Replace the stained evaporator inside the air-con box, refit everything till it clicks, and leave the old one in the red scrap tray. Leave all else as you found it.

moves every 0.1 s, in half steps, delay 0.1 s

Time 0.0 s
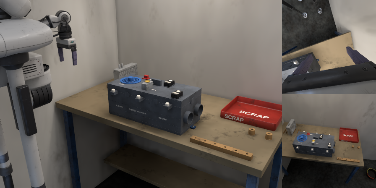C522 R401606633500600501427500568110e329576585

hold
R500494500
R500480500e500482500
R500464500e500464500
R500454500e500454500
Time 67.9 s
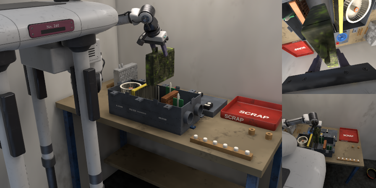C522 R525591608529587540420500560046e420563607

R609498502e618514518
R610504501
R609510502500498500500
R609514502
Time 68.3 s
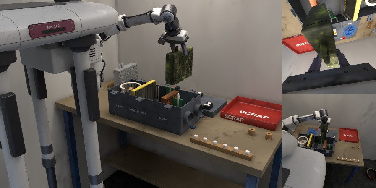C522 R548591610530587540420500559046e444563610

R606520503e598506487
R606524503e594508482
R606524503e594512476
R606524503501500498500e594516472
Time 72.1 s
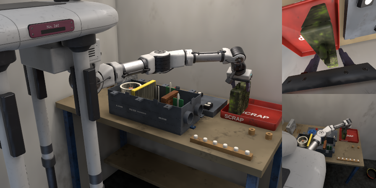C522 R625638614529586541418500558062e518590577

R482448512e482468522
R460462528e458470551
R438480542e435480576
R420492553e418484586
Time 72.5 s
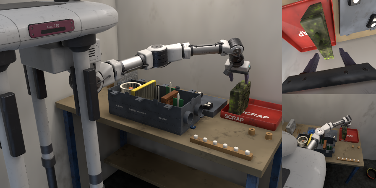C522 R621629616530586541419500558070e514585582

R409496558
R405498560499502502500
R407496561
R407496561e409492555
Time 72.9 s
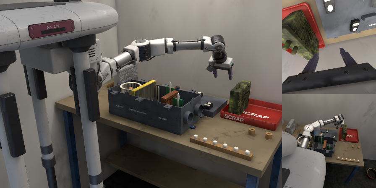C522 R602628628530586541419500558070e495583600

R407498561e404490547
R406496563e409494541
R407498561e407498534
R407498561e409500528
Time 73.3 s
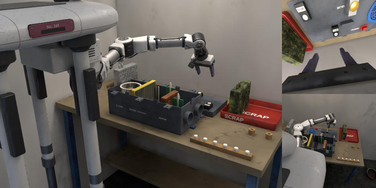C522 R582627641530586541419500559070e475582610

R407496561e410500522
R407496561e414502517
R408498559e417502512
R408498559e414504507
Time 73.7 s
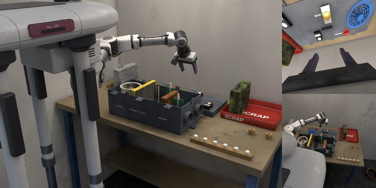C522 R559626655530586541419500559070e451582615

R407496561500502500500e420506504
R407496561e420502499
R407496561
R407496561
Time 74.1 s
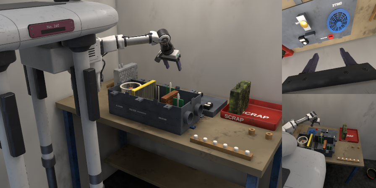C522 R541626666530586541420500560070e438583615

R407498561e433508491
R407498561e437508489
R407496561e442508488
R408496559e448510487
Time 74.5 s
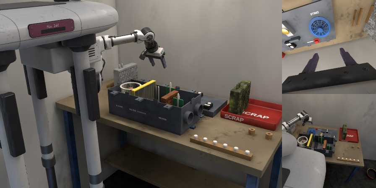C522 R520625678530586541420500560070e423584613

R408496559e455508487
R407498561e458510487
R407498561e465510490
R407498561500502500500e471506489
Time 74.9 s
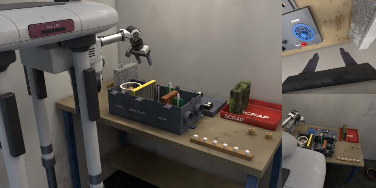C522 R498624692530586541420500560070e412587610

R405498560e475504490
R407496561
R410496561
R421506552
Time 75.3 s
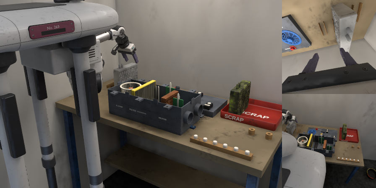C522 R480624703530586541420500560070e408588609

R443516535
R468518521
hold
R499502502
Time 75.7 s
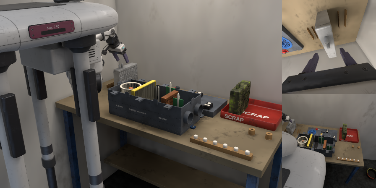C522 R466626711530586540420500560070e408591609

hold
hold
R507520507500498500500e511500508
R516540516
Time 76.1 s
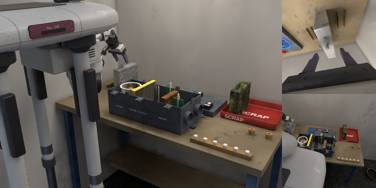C522 R466626712530586541420499560070e408591609

R520550520500498500500
R518548520500498500500
R514542518
R511536515
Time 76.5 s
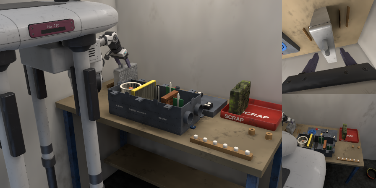C522 R470637716529586541419500559070e414596611

R506522509
hold
hold
R500498500500500500460
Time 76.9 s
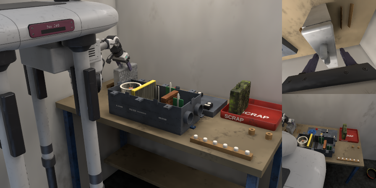C522 R471641718529586541419500559070e416598612

R500500500500500500460
R500500500500500500460
R500500500
R500500500500500500460
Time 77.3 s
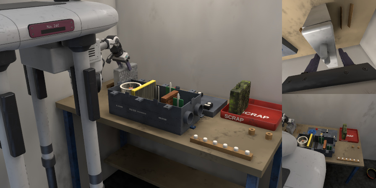C522 R471641718529586541419500559054e416598612

R500500500500500500460
R500500500500500500490
R500500500500500500490
R500500500500500500490
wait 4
R500474500
R500448500
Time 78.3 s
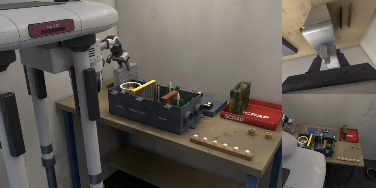C522 R471641718529586541419499559046e416598612

R501424498e506456505
R504416491e500456500
R509418474e481458492
R516426454e468464489
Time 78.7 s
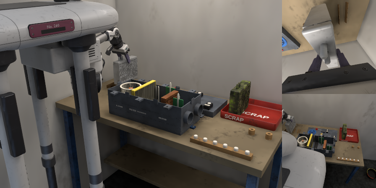C522 R472626716529587541419499559046e417591612

R522432432e454466482
R528436414e449468478
R531438406e452466475
R532436405e460462476
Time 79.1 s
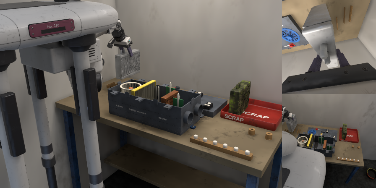C522 R477613701529587541419499559046e408584608

R532438405e468462477
R532440405e474464479
R533448403e476466478
R535458400e480470480
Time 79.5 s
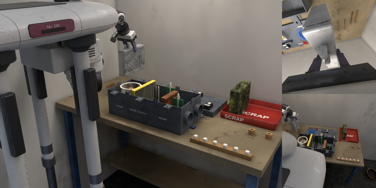C522 R485601681529587541419499559046e401576603

R536472395e481474482
R537484391e483478483
R537490391e489478485
R537494391e492478487
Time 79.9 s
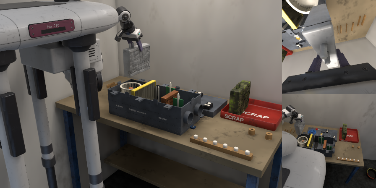C522 R493597659529586541419499559046e397570599

R537494391e500474490
R537492391e507472493
R537492391e513478499
R539494390e526500516
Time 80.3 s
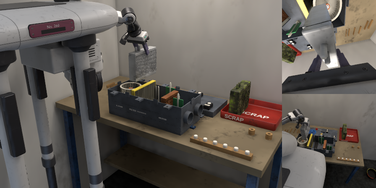C522 R501596636529586541419499559046e397564597

R538494392e533500519
R536494398e535486513
R528504417e532490513
R520516441e531520525
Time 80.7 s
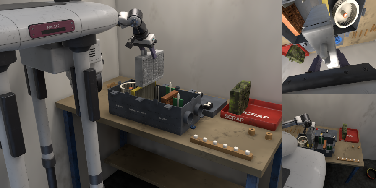C522 R509596614529586541419500559046e403562599

R512528467e522532524
R507532483e509522514
R500520493e502508504
Re500502500
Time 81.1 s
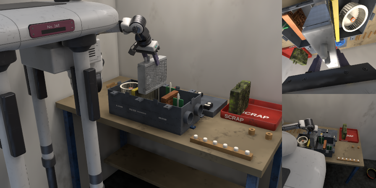C522 R512603608530586541419500559046e408566604

hold
hold
R501506498501500498500
R501516496
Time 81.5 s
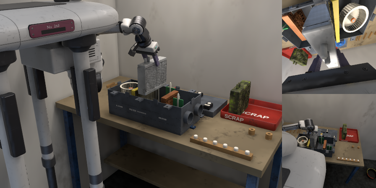C522 R512603608530586541419500559046e408567604

R500522497
R498524499
R498534499
R498546499e498514503
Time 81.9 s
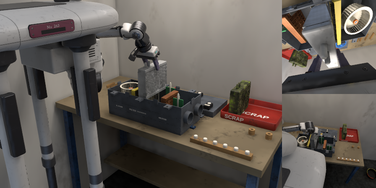C522 R512609607530586541419500559046e407569605

R500558497e498522506
R498566499e500528507
R498572499e500530507
R498570499e503530507
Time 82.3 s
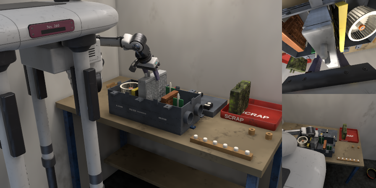C522 R512623608530586541419500559046e407575606

R500558497e503526507
R500544497e504520505
R497530498e500516503
R497522498e499512502
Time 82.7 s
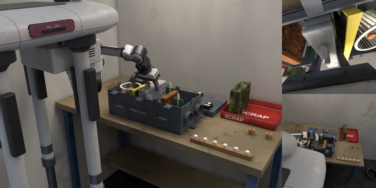C522 R512636607530586541419500559046e408580607

R498510499
hold
hold
R500506500500500500510
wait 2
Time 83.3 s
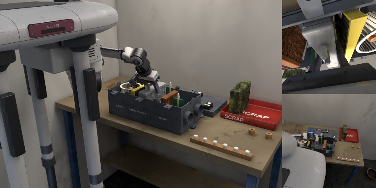C522 R512637607530586541419500559046e408582608

hold
hold
hold
R498488499
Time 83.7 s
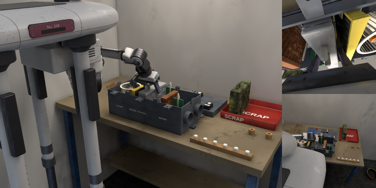C522 R512638607530586541419500559056e408582608

R500466500
R505450504500500500476
R510450510499502502500e507472497
R525462520498514506500e516476502
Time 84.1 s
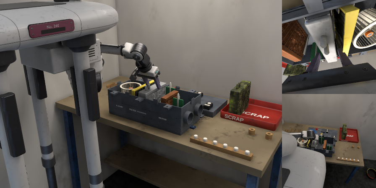C522 R513629608530586541420500560052e408578607

R539478531499532512500
R552492540498544516500
R561500549497550518500
R565502554498552520500
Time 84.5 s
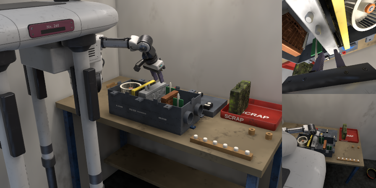C522 R521627615531590532437494577032e413577609

R566502555498552520500e570502519
R565508554499552519500e574504517
R561518552499552519500e578512514
R558528549499550519500e578518512
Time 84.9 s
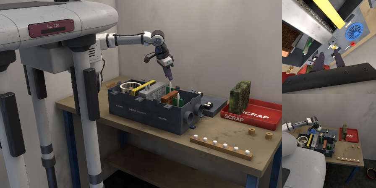C522 R537629629526595517476489597032e432579614

R557536548499550519500e583522508
R555542547497552518500e588524504
R555546547499552519500
R554546549499552519500
